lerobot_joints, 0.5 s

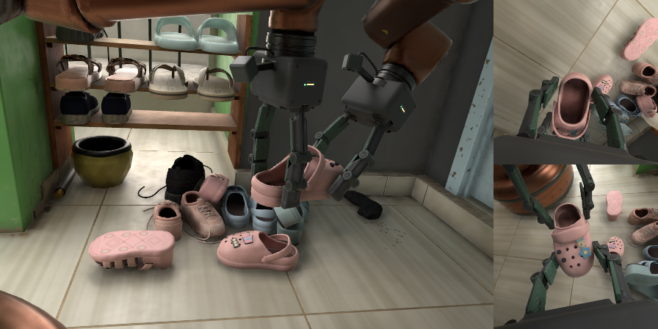R joints 70 17 -37 44 70 -100 54, 639 -92 239, -58 26 -77, 43 90 -2, 72. L joints 47 6 -50 90 17 -98 37, 554 -52 244, 0 0 -100, 44 90 0, 76. Torso joints 25. Camera 117 -284 462, 78 51 -37, 57 -82 9
{"right_j1.pos": 70.3, "right_j2.pos": 16.8, "right_j3.pos": -36.8, "right_j4.pos": 43.8, "right_j5.pos": 70.0, "right_j6.pos": -99.6, "right_j7.pos": 54.4, "right_grip.pos": 52, "left_j1.pos": 46.5, "left_j2.pos": 6.1, "left_j3.pos": -49.8, "left_j4.pos": 90.4, "left_j5.pos": 17.2, "left_j6.pos": -98.1, "left_j7.pos": 37.0, "left_grip.pos": 55, "t1.pos": 24.6}

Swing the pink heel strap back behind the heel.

{"right_j1.pos": 70.2, "right_j2.pos": 16.8, "right_j3.pos": -36.8, "right_j4.pos": 43.8, "right_j5.pos": 70.0, "right_j6.pos": -99.6, "right_j7.pos": 54.4, "right_grip.pos": 42, "left_j1.pos": 41.3, "left_j2.pos": 10.6, "left_j3.pos": -53.1, "left_j4.pos": 99.4, "left_j5.pos": 9.0, "left_j6.pos": -89.7, "left_j7.pos": 39.9, "left_grip.pos": 100, "t1.pos": 25.2}
